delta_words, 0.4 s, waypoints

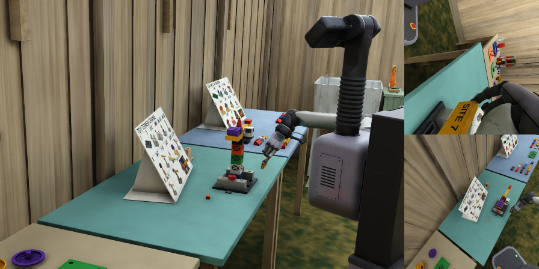R 266 531 1720, -47 87 12, -34 -6 -94, 35, tips 12 9 104, 13 76 106, 5 38 53, -8 36 47. Base. Camera 651, 1 25 97, 100 -4 0

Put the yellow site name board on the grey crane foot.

R left 46 down 63 away 27 tipaway 1 tipleft 1 close 15t501516498i501483500m500500500r500499500
